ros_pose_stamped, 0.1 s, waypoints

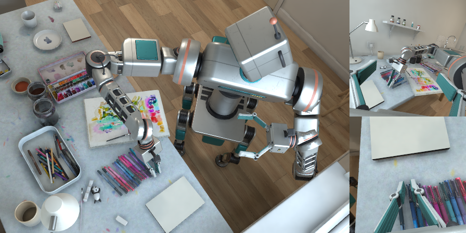R 596 -287 21, 25 34 -91, 81 -59 0, 15. L 487 -19 320, 12 -99 -7, -99 -12 -1, 144. Camera 1059 -285 1318, -50 2 -86, -19 97 13
right_pose: {position: {x: 0.5963, y: -0.2872, z: 0.0210}, orientation: {x: -0.869, y: -0.445, z: -0.192, w: 0.098}}
right_gripper: {position: 0.0154}
left_pose: {position: {x: 0.4870, y: -0.0189, z: 0.3201}, orientation: {x: 0.544, y: -0.488, z: 0.513, w: 0.450}}
left_gripper: {position: 0.1440}

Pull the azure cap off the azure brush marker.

right_pose: {position: {x: 0.5895, y: -0.2948, z: 0.0210}, orientation: {x: -0.869, y: -0.446, z: -0.191, w: 0.095}}
left_pose: {position: {x: 0.4870, y: -0.0194, z: 0.3200}, orientation: {x: 0.544, y: -0.489, z: 0.513, w: 0.449}}
